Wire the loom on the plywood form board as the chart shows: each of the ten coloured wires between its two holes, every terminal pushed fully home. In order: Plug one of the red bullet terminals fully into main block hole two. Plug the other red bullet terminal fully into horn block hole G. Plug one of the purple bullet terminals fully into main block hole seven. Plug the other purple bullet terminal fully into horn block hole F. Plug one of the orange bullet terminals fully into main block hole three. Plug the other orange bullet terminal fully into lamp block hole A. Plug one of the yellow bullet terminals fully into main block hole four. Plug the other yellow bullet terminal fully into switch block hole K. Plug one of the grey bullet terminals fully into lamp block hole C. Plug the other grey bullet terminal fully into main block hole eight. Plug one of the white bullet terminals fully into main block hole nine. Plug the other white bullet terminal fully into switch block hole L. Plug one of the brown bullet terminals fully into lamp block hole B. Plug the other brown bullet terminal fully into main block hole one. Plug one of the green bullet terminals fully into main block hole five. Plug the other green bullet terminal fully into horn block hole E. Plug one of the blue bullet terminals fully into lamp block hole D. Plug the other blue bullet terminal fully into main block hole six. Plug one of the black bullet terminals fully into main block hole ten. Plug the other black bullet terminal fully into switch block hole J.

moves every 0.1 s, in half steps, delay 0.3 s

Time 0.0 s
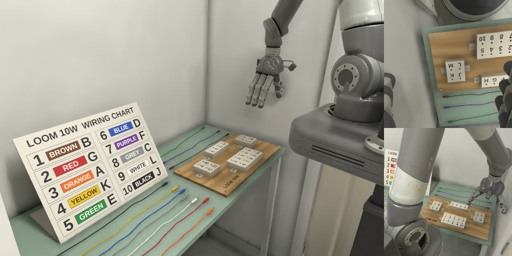C522 R580575528500600500426500433152t500408676i530590678m500590678r470590678e597440456

hold
R504492494
R509482486
R517464475
R528446462
R535434452
R537428448
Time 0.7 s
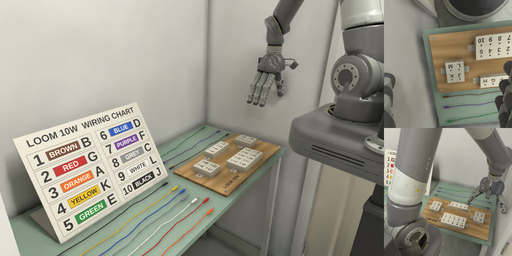C522 R582571525500600500426500433152t500408676i530590678m500590678r470590678e599438451

R535428448
R535430450
R528444460
R520462473
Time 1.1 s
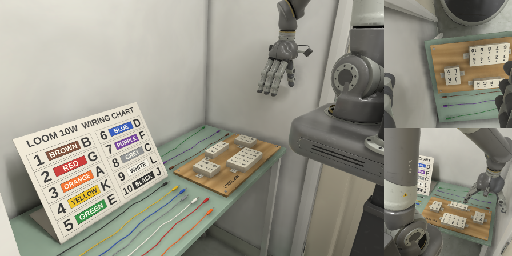C522 R590556514500600501426500433152t500408676i530590678m500590678r470590678e607434432

R511480487
hold
hold
R500500500
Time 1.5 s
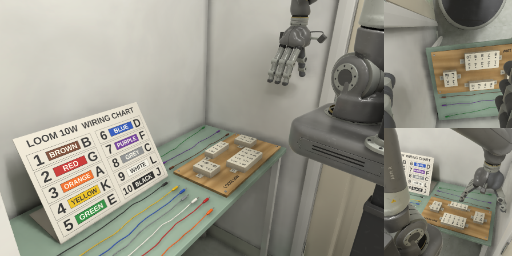C522 R595547508500600501426500433152t500408676i530590678m500590678r470590678e611434420

R500494500
R500480500e500482500
R500466500e500464502
R500462502e500456504
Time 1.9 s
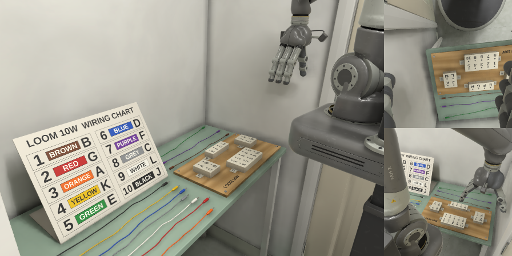C522 R595546508500600500426500433152t500408676i530590678m500590678r470590678e611434420

R500470500e498466502
Re498484500
hold
hold
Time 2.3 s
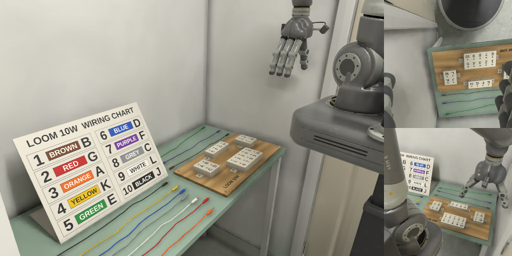C522 R595539508500600500426500433152t500408676i530590678m500590678r470590678e611426421

hold
R500498500
hold
B500500503
B500500508
B500500515
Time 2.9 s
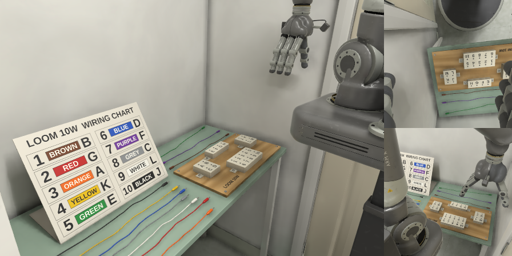C522 R595538508500600500426500433152t500408676i530590678m500590678r470590678e611426421

B500500522
B500500529
R498500500 B500500535
B500500541
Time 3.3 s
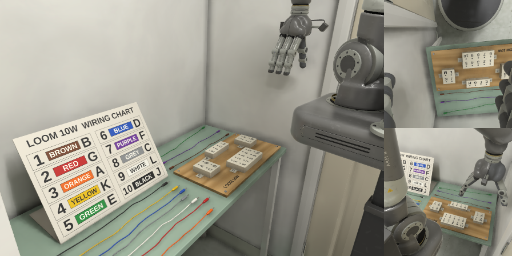C522 R592538507500600500428500431152t500408676i530590678m500590678r470590678e610426420

B500500546
B500500551
B500500556
B500500561
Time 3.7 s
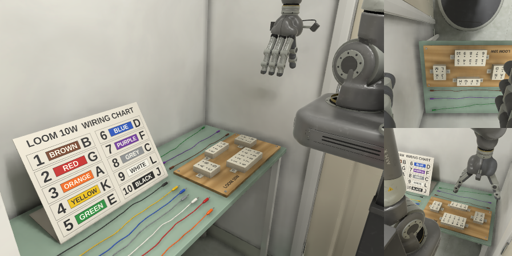C522 R581538503500600500436500423152t500408676i530590678m500590678r470590678e609426419

B500500566
B500500570
B500500573
B500500576
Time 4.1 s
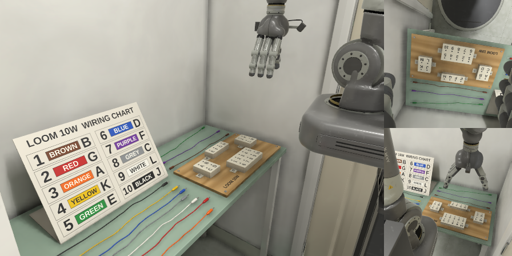C522 R565538495500600500451500413152t500408676i530590678m500590678r470590678e608426418

R500500498 B500500579
B500500581
B500500582
B500500583
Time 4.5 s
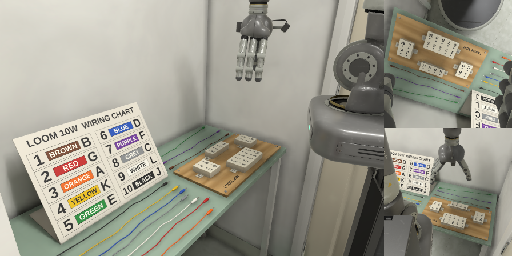C522 R548538481500600500472500404152t500408676i530590678m500590678r470590678e607426415

B500500584
B500500584
B500500584
B500500583
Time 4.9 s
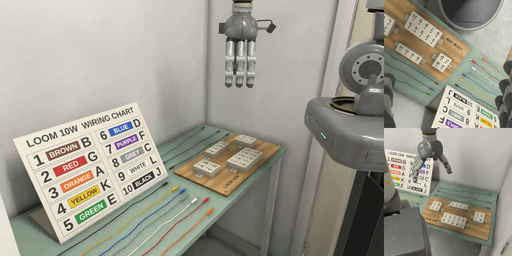C522 R533539461500600500497500400152t500408676i530590678m500590678r470590678e607426412

B500500581
B500500579
B500500577
B500500574
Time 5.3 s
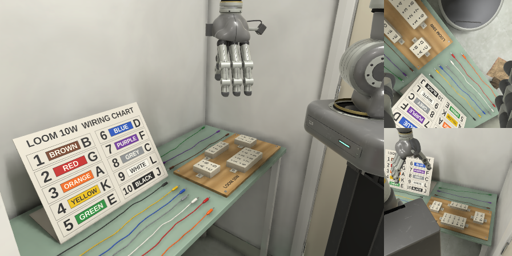C522 R523539437500600500522500402152t500408676i530590678m500590678r470590678e607426409

B500500570
B500500566
B500500562
B500500557
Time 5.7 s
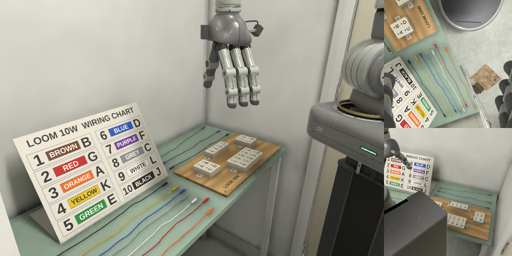C522 R520539415500600500544500410152t500408676i530590678m500590678r470590678e608426406

B500500552
B500500547
B500500541
B500500535
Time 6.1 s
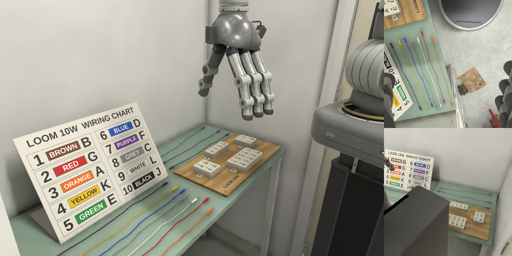C522 R521539396500600500560500420152t500408676i530590678m500590678r470590678e609426404

R498500502 B500500529
B500500523
B500500516
B500500510
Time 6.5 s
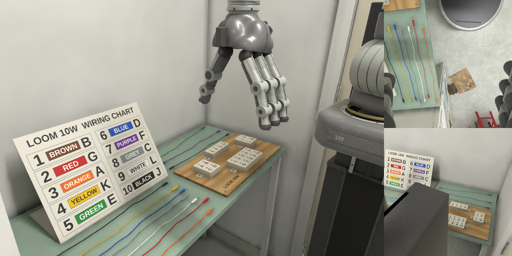C522 R523539385500600500569500428152t500408676i530590678m500590678r470590678e610426403

B501500504
B509500500
B522500499
B536500500
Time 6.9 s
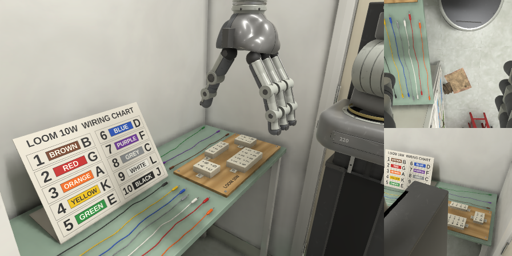C522 R524539381500600500572500431152t500408676i530590678m500590678r470590678e610426403

B547500500
B555500500
B558500500
R500500500 B558500501
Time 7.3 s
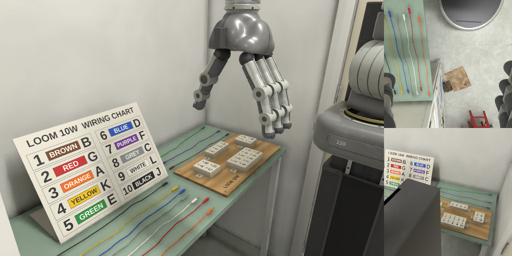C522 R517538372500600500572500431152t500408676i530590678m500590678r470590678e600426393

B555500501
B548500500
B537500500
B524500500
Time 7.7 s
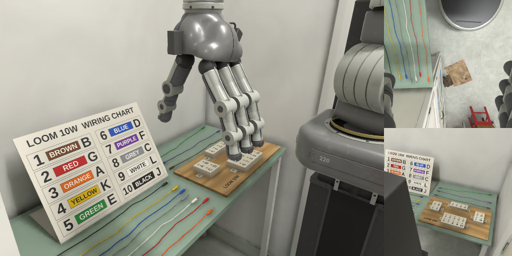C522 R499539354500600500572500431152t500408676i530590678m500590678r470590678e583426374

B510500499
B501500492
B499500480
B500500465
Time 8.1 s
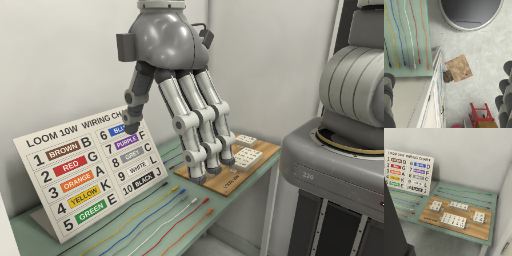C522 R489539343500600500572500431152t500408676i530590678m500590678r470590678e575426366

R496500500 B500500451
R498500502 B500500440
B500500433
B500500429
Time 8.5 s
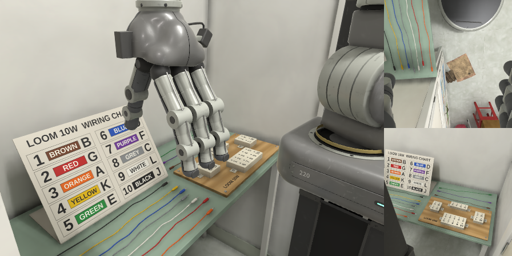C522 R487539351500600500567500426152t500408676i530590678m500590678r470590678e574426367

B500500428
B500500430
B500500435
B500500443
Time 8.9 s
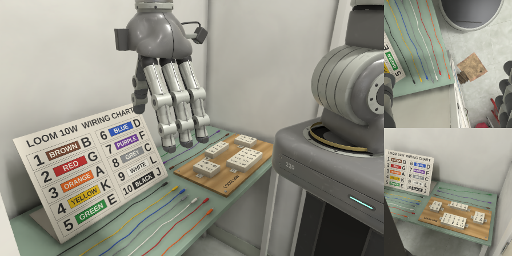C522 R484538371500600500550500413152t500408676i530590678m500590678r470590678e573426369

B500500453
B500500466
B500500480
hold
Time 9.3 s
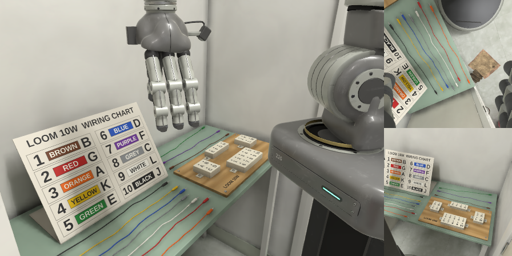C522 R486538390500600500533500406152t500408676i530590678m500590678r470590678e572426371

R500500498
hold
hold
hold
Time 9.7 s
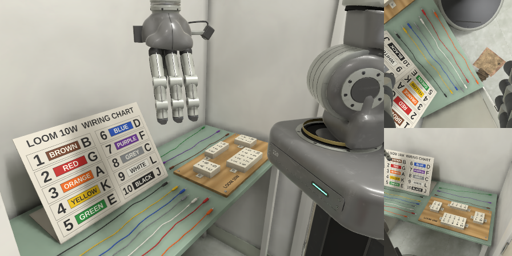C522 R487538395500600500528500404152t500408676i530590678m500590678r470590678e572426372

hold
R500500502
R500502508502502500500
R501506516504502502500
R501510524504502502500
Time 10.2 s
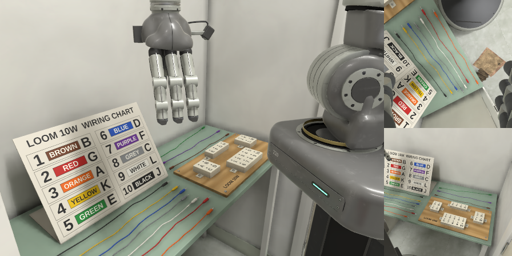C522 R487539395500600500528500404152t500408676i530590678m500590678r470590678e572426372

R500510530506504502500
R502512536508506502500
R504514542510506503500
R505516548510506503500
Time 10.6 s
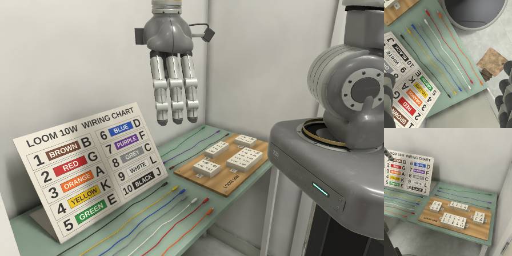C522 R487540400499600503526503403152t500408676i530590678m500590678r470590678e571426372

R505518554512506505500
R505520558512506505500
R508520563514506505500
R512520567516506505500
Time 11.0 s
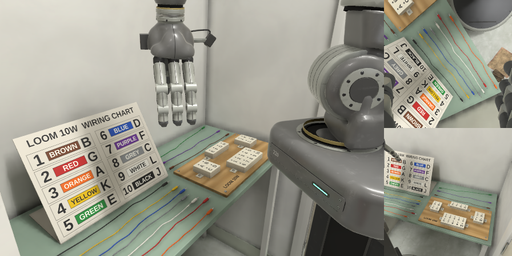C522 R487544411497599511521511403152t500408676i530590678m500590678r470590678e569426372

R514520569516508507500e495500512
R516520573516508507500e493500514
R518522575516506507500
R522522575518506507500
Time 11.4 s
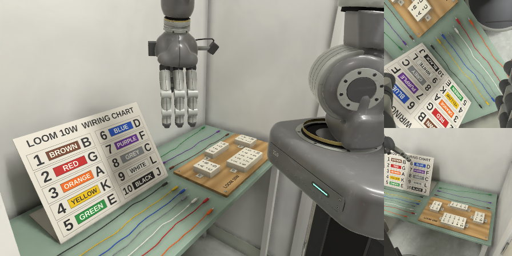C522 R489548425493598521516522404152t500408676i530590678m500590678r470590678e567426374

R524520573518506509500
R528520570516504509500
R530518570516502509500
R528518566516502509500
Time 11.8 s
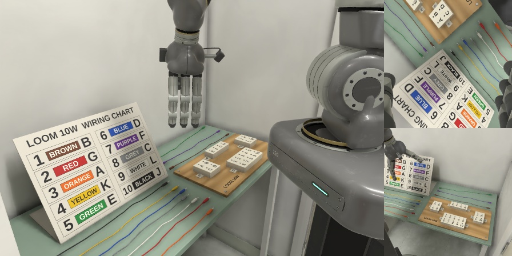C522 R493553442489594532509533406152t500408676i530590678m500590678r470590678e564426376

R529516560516498509500
R527512554516492507500
R523510547516488507500e484502503
R516506541516482507500e482502501
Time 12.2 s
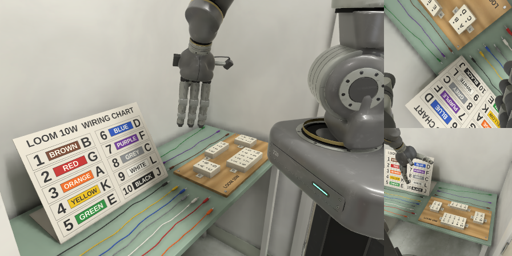C522 R499557457483589542507544410152t500408676i530590678m500590678r470590678e561426378

R508504537518472505500e480502499
R499500526516464503500e480504501
R485496513512460503500e482502501
R474490503512458505500e484502499
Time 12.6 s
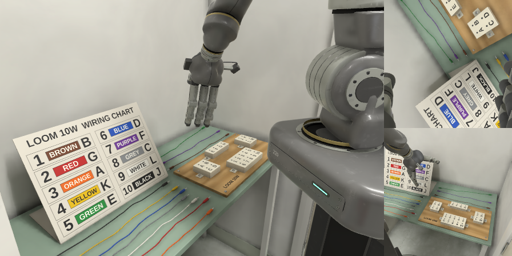C522 R503559466473583549516554417152t500408676i530590678m500590678r470590678e557427378

R467490490512456505500e486502497
R457486478510454507500e488502495
R454482467503456510500e488502495
R452478459499458514500e490502495
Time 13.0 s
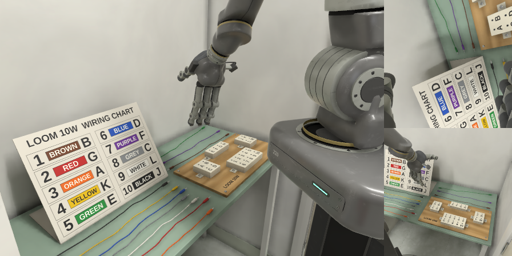C522 R497557466456578545539562432152t500408676i530590678m500590678r470590678e554427378

R451474451495462516500e490500493
R451470445491464516500e490500491
R455470441487468515500e486502491
R464470438479474515500e481502489
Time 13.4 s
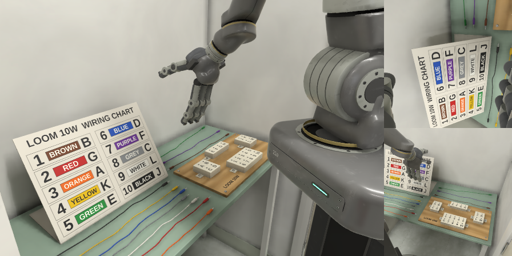C522 R486552457437573528553566447152t500408676i530590678m500590678r470590678e552427377

R471472440473480510500e475504487
R481480449472486502500e467506484
R494492460470494494500e459510484
R503500474473504488500e455512481
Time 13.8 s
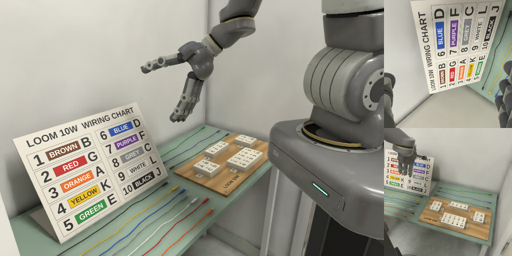C522 R478546443427569505557564449152t500408676i530590678m500590678r470590678e549428374

R511508489475510485500e453514481
R514512499477516481500e451516483
R518516507479520479500e451518483
R520518509483522477500e449520481
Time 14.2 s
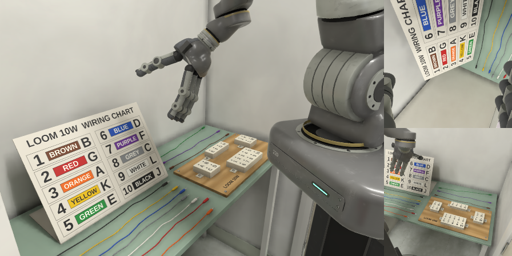C522 R478546436433574491561548436152t500408676i530590678m500590678r470590678e540430370

R521518513485524475500e451522481
R521518517487526475500e453524481
R521516519489528477500e453526481
R523514519491528477500e455526481
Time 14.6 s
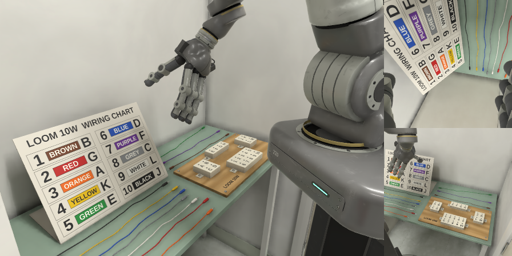C522 R483550438445583491555527421152t500408676i530590678m500590678r470590678e529434365

R523512517493528478500e457526483
R521510517493528478500e459526484
R521510517495528480500e461526486
R521508517497526482500e463526486
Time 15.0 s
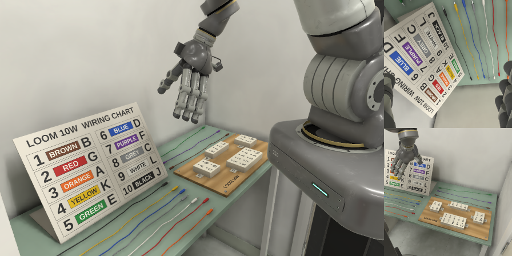C522 R488553443459591495540513409152t500408676i530590678m500590678r470590678e520440362

R519506515499524482500
R519506515499524482500
R517504515499524484500
R515502513501522486500
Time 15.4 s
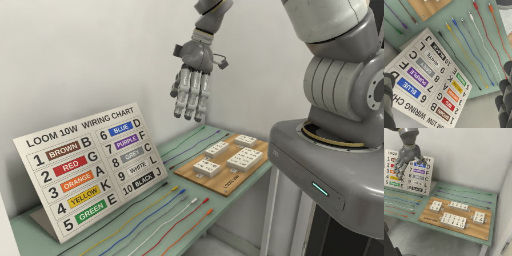C522 R493555446472596499522505403152t500408676i530590678m500590678r470590678e512445358

R515502511501520488500
R513502511501518488500
R513500511503516488500
R512500509503514490500
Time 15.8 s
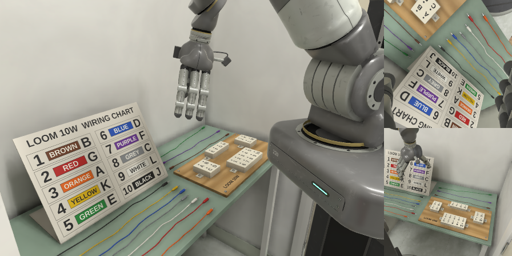C522 R497556449482598503505504400152t500408676i530590678m500590678r470590678e506450356

R510500507502512492500
R508500506502512494500
R506500506500510494500
R506500504500508496500
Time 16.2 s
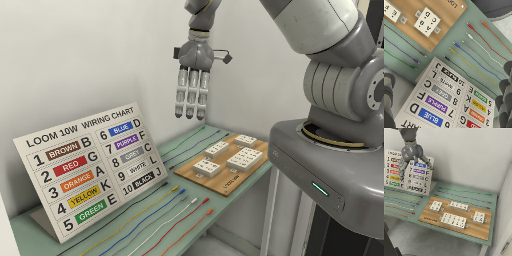C522 R500556452490599506495505400152t500408676i530590678m500590678r470590678e503453355

R506500502502506496500
R504498502e490512493
hold
hold
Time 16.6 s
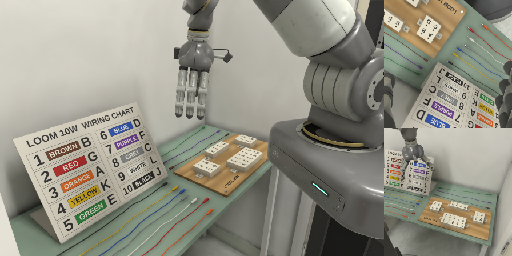C522 R501556453494600507488507401152t500408676i530590678m500590678r470590678e501455354

hold
hold
hold
Ri500504498r500504498
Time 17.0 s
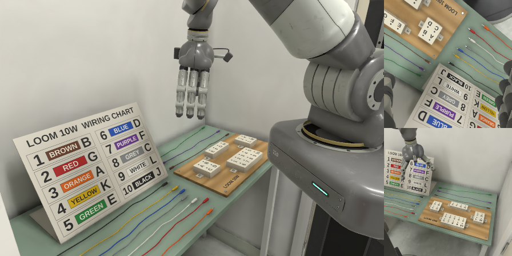C522 R501556453494600508488507401152t500408676i530590678m500590678r470590678e500456354

Ri500515493r500515493
Ri500524487r500524487
Ri500528483r500528483
Ri500522485r500522485
hold
